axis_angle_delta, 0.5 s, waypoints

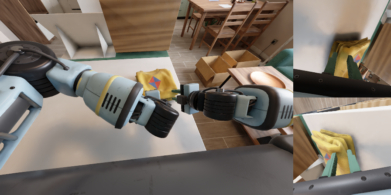R 474 -170 868, 70 25 -67, -68 -5 -73, 27. L 459 -48 870, 75 3 -66, 66 7 75, 27. Base. Head -6 54. Camera 206 -7 1241, 58 -6 -81, -10 -100 0

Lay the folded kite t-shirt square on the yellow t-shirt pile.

right position: -3.0 -1.2 2.2; rotation: -0.12 0.99 0.00 17.6
left position: -3.2 0.6 2.2; rotation: -0.09 1.00 0.00 17.6
